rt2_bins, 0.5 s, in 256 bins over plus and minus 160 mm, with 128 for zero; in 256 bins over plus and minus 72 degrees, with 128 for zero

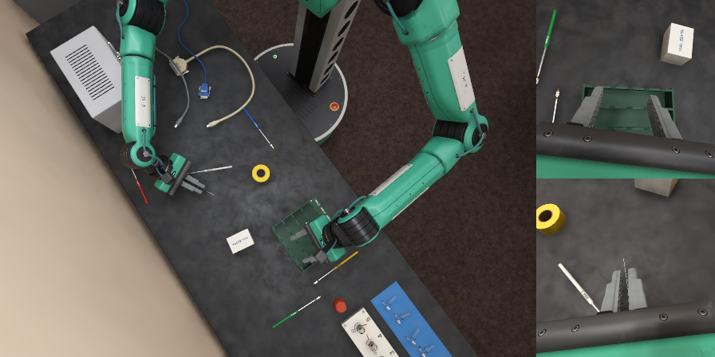R 657 134 34, -18 68 -71, 97 25 0, 8. L 580 481 92, 59 -20 -78, -32 -95 1, 60. Camera 595 371 951, -11 -11 -99, -68 74 0

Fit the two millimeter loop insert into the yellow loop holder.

0 128 128 128 128 128 128 234 118 210 117 129 131 137 117
